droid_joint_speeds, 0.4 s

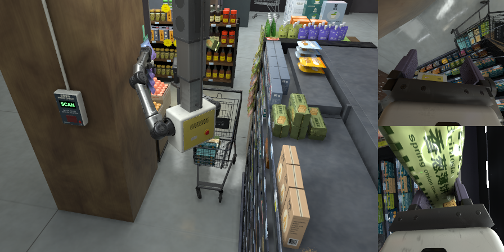R joints 104 -4 -2 97 -102 -96 -111, 288 -367 1605, -10 -99 -12, -2 -12 99, 50. L joints 134 0 -117 50 139 -102 44, 557 4 1362, 0 0 -100, 0 -100 0, 94. Torso joints 333. Base. Camera -1250 951 2203, 67 -50 -55, -60 -80 -1

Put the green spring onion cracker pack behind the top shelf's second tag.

[0.00, 0.00, 0.00, 0.00, 0.00, 0.00, 0.00, 0.50, 0.00, 0.00, 0.00, 0.01, 0.00, 0.00, 0.00, 0.00, 0.000, -0.132, 0.149, -0.166]
